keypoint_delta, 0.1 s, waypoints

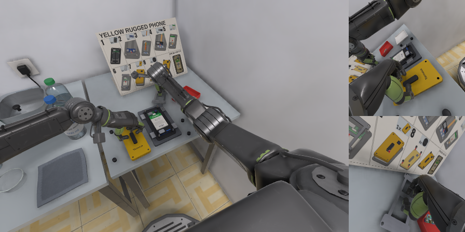R -68 532 620, 2 100 0, 8 0 100, 3, tips 18 33 107, 19 58 108, 7 44 64, -10 41 57, -21 40 52. L -166 509 335, 1 100 0, -86 1 -51, 15, tips 18 -26 106, 17 -68 107, 6 -44 74, -10 -40 66, -21 -39 60. Base. Head -23 49. Camera 536, 0 76 65, 100 0 0

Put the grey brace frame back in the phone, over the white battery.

R501480489499500506497500498t500504497i501496497m500501499r500500500l500501499 L499500499t499500500i499500500m499500500r500499500l500500500 B500500500
